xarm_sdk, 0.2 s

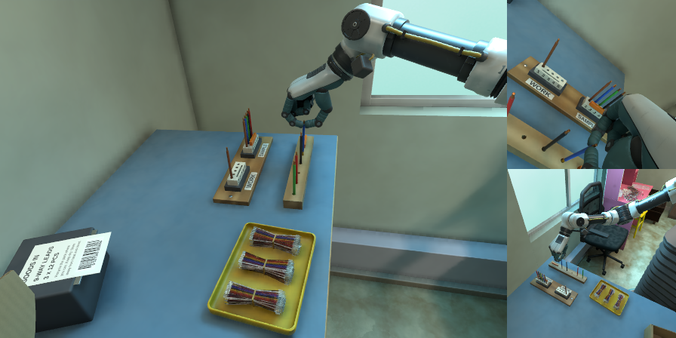R 533 -467 85, 10 3 -99, 93 34 11, 0, tips 17 38 106, 19 53 108, 7 44 63, -10 41 57, -21 40 52. Camera 259 66 415, 50 -64 -58, -82 -56 -10
arm.set_servo_cartesian([532.9, -467.0, 85.5, 173.9, 0.2, 110.0])
arm.set_gripper_position(0)
arm.move_thumb(17.1, 37.6, 105.9)
arm.move_index(19.0, 52.6, 107.6)
arm.move_middle(6.7, 44.1, 63.2)
arm.move_ring(-9.7, 41.1, 57.1)
arm.move_little(-21.5, 40.5, 51.5)

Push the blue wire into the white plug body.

arm.set_servo_cartesian([532.5, -465.5, 108.5, 173.9, 0.2, 110.0])
arm.set_gripper_position(4)
arm.move_thumb(19.0, 48.0, 100.0)
arm.move_index(21.1, 43.7, 101.8)
arm.move_middle(6.6, 45.1, 62.2)
arm.move_ring(-9.8, 41.3, 56.9)
arm.move_little(-21.5, 41.5, 50.5)
